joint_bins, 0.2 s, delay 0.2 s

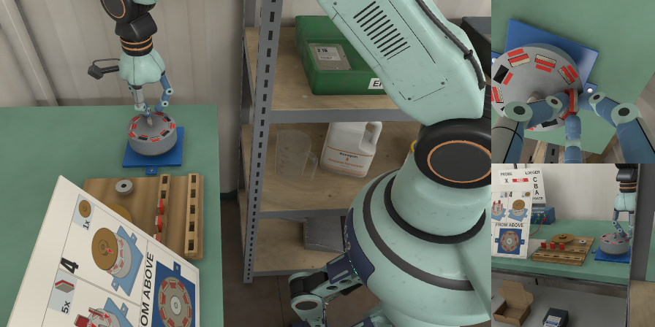R joints 31 36 82 4 54 67, 486 -303 77, 2 -2 -100, -19 -98 2, 15, tips 0 -13 147, 11 7 148, -17 10 146. Torso joints 269. Base. Camera 336 367 584, -8 -69 -72, -100 8 4

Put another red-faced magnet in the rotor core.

120 115 141 127 129 119 42 128 129 128 126 127 129 132 126 129 128 128 128 128
